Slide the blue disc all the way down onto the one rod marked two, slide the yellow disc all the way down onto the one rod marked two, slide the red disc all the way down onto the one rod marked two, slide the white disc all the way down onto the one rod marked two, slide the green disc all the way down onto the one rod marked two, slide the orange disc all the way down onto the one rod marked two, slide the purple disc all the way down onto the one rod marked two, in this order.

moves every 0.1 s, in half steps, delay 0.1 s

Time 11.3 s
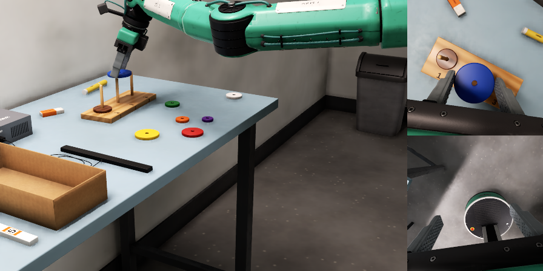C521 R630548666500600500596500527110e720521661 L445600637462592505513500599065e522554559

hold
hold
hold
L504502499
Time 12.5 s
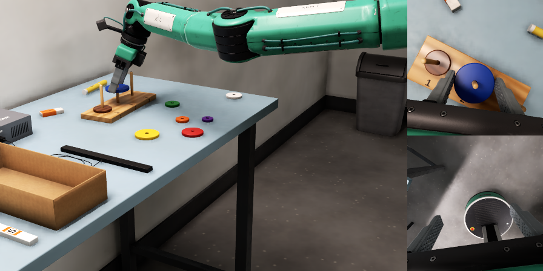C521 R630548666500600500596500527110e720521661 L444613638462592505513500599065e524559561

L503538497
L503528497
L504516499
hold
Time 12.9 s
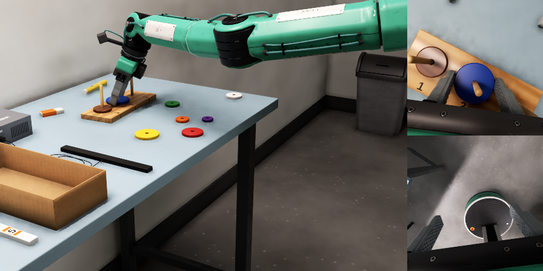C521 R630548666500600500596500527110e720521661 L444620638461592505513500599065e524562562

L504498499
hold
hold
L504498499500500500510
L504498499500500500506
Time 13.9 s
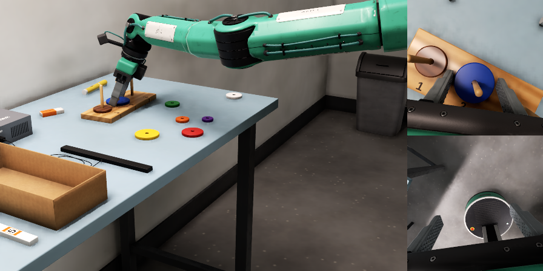C521 R630548666500600500596500527110e720521661 L444618637462592505513500599071e524561561

L511416483
L519416462
L530438434e477474410
L538472415
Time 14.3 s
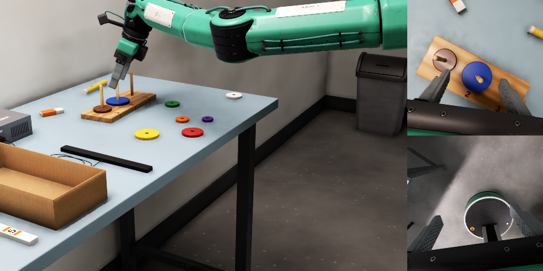C521 R630548666500600500596500527110e720521661 L447603632461592504512500599080e520555548

L542500407
L543516409
L543524409
L543528411
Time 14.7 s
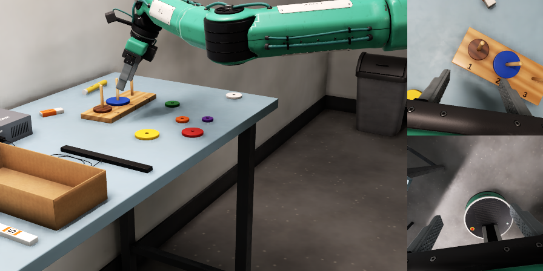C521 R630548666500600500596500527110e720521661 L455604613461592505513500599080e518550523

L543530409502500499500
L541530410
L541532412
L536530426
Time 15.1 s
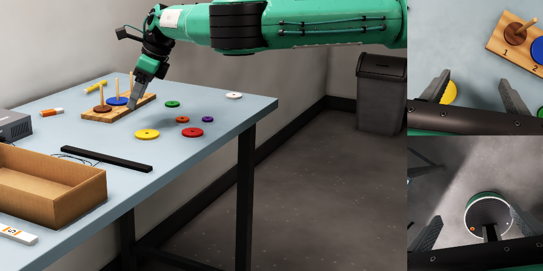C521 R630548666500600500596500527110e720521661 L464610593461592505513500599080e522539504

L525526451
L514518472
hold
L502500495
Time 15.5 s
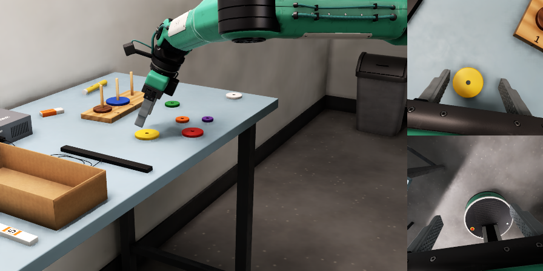C521 R630548666500600500596500527110e720521661 L468616584462592505513499599080e524535499

hold
hold
L508512493
L511528488
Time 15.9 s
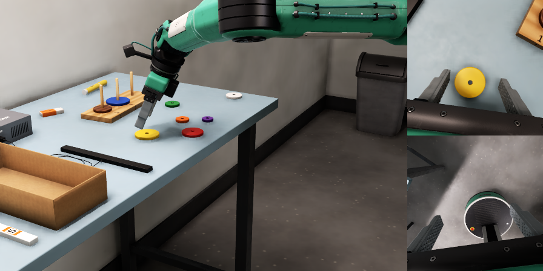C521 R630548666500600500596500527110e720521661 L469617583462592505512500599080e524535499

L507534491
L505532496
L504520499
hold
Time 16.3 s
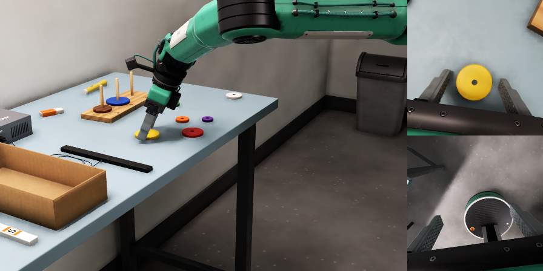C521 R630548666500600500596500527110e720521661 L470624582462592505513500599080e523535500

hold
L502496499501502502468
hold
L502498499498500501500
hold
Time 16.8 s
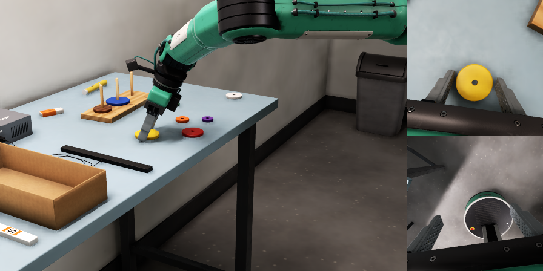C521 R630548666500600500596500527110e720521661 L470624582462592505513500599059e523535500

L502494499500500500500
L499478504
L494456515
L483446542
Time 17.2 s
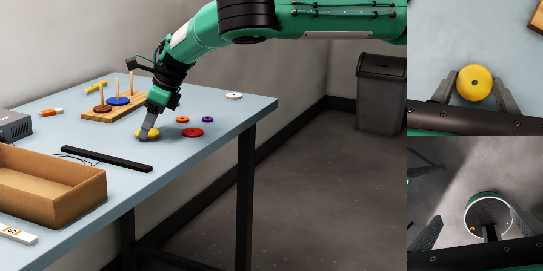C521 R630548666500600500596500527110e720521661 L469621583462592505513500599059e523535500

L471444569
L464448586
L461452588
L461456590e484548594
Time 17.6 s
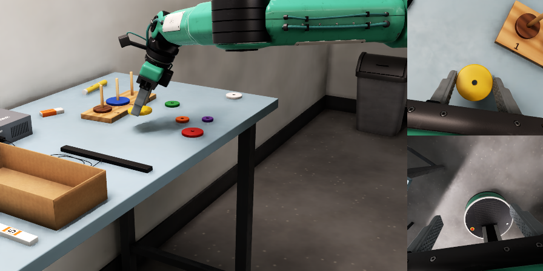C521 R630548666500600500596500527110e720521661 L462610599462592505513500599059e519546513

L461458590
L460458592501500502500
L460468592
L459476595
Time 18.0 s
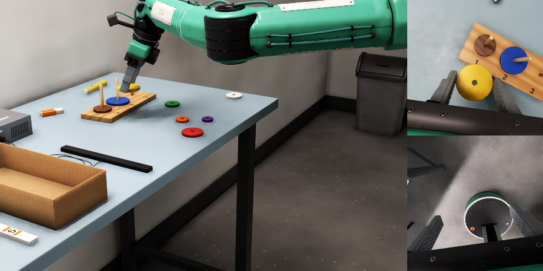C521 R630548666500600500596500527110e720521661 L453602619462592505513500599059e518553537

L461486590501500502500
L471496569
L481504543
L491504518
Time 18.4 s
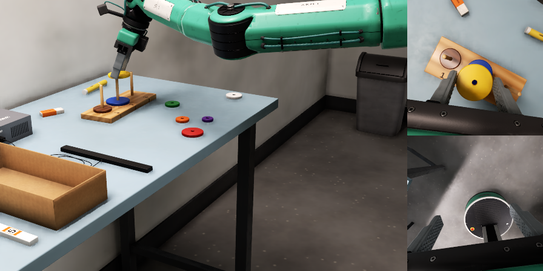C521 R630548666500600500596500527110e720521661 L445600636463593505513500599059e522555559

hold
hold
hold
L502502499
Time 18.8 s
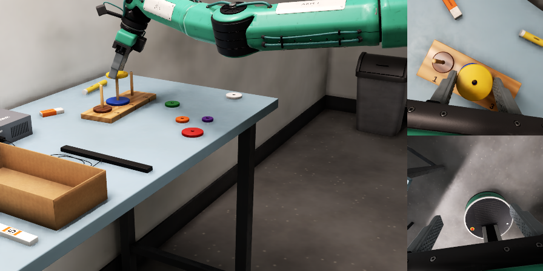C521 R630548666500600500596500527110e720521661 L444601638461592505513500599059e523555560

L502506499
L502512499
L502516499
L504530499
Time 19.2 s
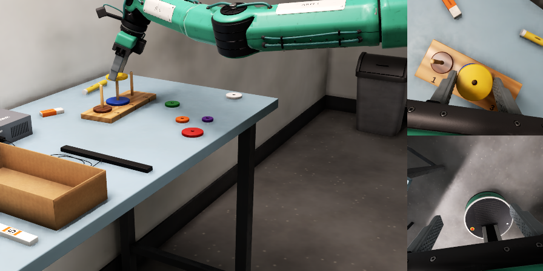C521 R630548666500600500596500527110e720521661 L444603638461592505513500599059e523556561

L504546499
L503554497
L501550497
L503534497
